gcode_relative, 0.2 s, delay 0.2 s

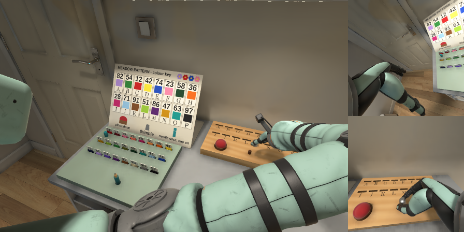R 423 -598 106, 46 43 -78, 47 -86 -20, 6, tips 13 26 104, 13 51 106, 6 37 57. L 446 123 344, 0 0 -100, -98 -19 0, 81, tips 13 10 103, 18 -89 104, 3 -90 105. Base. Camera -72 -242 639, 80 -12 -59, -18 -98 -5

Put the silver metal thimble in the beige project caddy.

T1 G91 G1 X4.5 Y1.0 Z-7.8 A-1.0 B-3.8 C1.0 S0.0
